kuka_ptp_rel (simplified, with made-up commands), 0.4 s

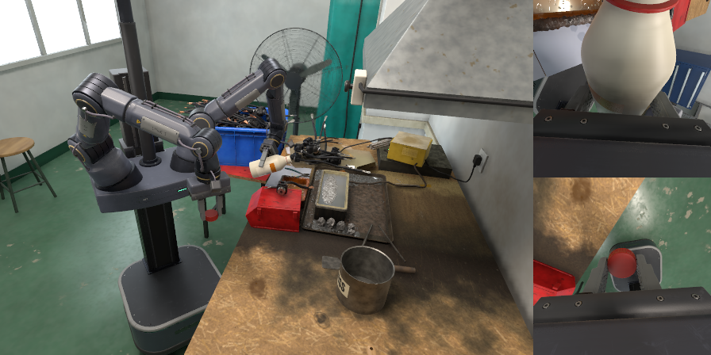R joints -24 53 12 69 -28 72 -131, 520 41 998, 0 0 -100, -9 -100 0, 38. L joints 65 38 -37 106 45 80 86, 149 444 862, 46 -63 -63, 36 -52 78, 70. Torso joints 539. Camera 1280 -247 1592, -73 46 -51, 52 85 2

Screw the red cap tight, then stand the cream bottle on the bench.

R: GRIP(29.1)
L: PTP_REL {A1 0.74, A2 -4.18, A3 0.40, A4 3.45, A5 2.27, A6 -3.24, A7 -6.42}
L: GRIP(60.0)
